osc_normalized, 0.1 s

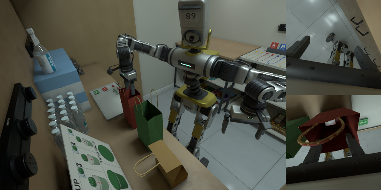R 449 -124 1137, 0 1 -100, -18 -98 -1, 60. L 291 395 1072, 0 0 -100, 50 -87 0, 110. Base. Camera 818 458 1574, -50 -65 -57, -74 66 -9

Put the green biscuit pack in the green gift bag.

[-0.015, -0.079, 0.047, 0.000, 0.000, 0.000, -0.09, 0.000, 0.000, 0.000, 0.000, 0.000, 0.000, -1.00, 0.000, 0.000, 0.000]
